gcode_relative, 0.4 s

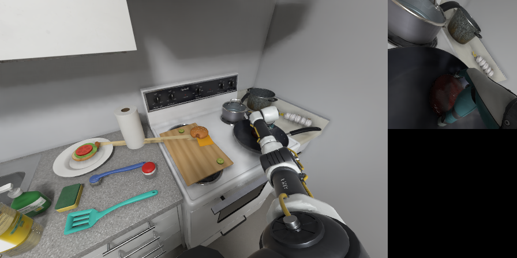R 411 -779 29, -6 -3 -100, 46 -89 0, 96, tips 15 -14 122, 24 107 124, 6 107 125, -10 40 66, -22 40 59. Base. Head -33 37. Camera 71 -54 590, 66 -43 -61, -54 -84 0

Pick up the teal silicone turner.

G91 G1 X-1.0 Y0.9 Z-2.7 A-0.3 B-0.1 C0.0 S92.5
M100 (thumb) -0.3 1.3 -0.5
M100 (middle) 0.0 0.2 0.9
